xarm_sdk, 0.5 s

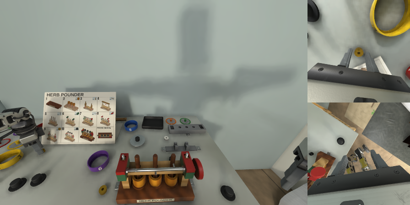R 319 -279 201, 0 0 -100, -48 -88 0, 69. L 337 690 27, 0 0 -100, 47 88 -1, 39. Base. Camera 129 24 477, 87 23 -44, 26 -97 0
right.set_servo_cartesian([319.1, -279.3, 201.1, 179.8, 0.0, -28.4])
right.set_gripper_position(533)
left.set_servo_cartesian([337.0, 689.8, 26.6, -179.7, -0.1, 151.7])
left.set_gripper_position(303)
base.move(0.0, 0.0, 0.0)

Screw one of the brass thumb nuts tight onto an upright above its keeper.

right.set_servo_cartesian([319.1, -279.3, 201.1, 179.9, 0.0, -28.4])
left.set_servo_cartesian([336.6, 689.8, 16.5, -179.7, -0.1, 151.7])
left.set_gripper_position(1)
